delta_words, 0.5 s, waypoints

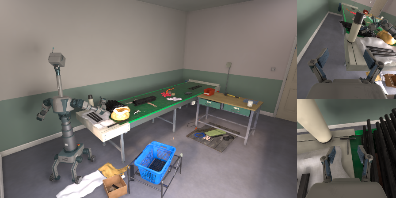R -868 985 2577, -52 57 64, 78 1 62, 64. L -1367 870 2457, 80 22 56, 60 -20 -78, 96. Base. Camera 1236, 0 33 94, 100 1 0

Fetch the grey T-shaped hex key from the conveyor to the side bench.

R left 20 down 27 away 29 tipnear 2 cw 1 tipright 2 L right 0 tipaway 0
